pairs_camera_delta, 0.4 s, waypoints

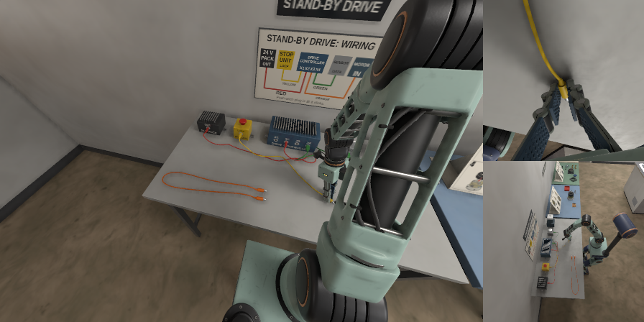R 364 146 671, 21 79 58, 80 -48 37, 13. Base. Camera 643, 0 -61 -79

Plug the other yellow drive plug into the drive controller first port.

position x=-10 y=-47 z=-33 rotation rx=+0.3 ry=-7.9 rz=-10.1 grip=-13 | base forward=+0 left=+0 turn_left=+0.0
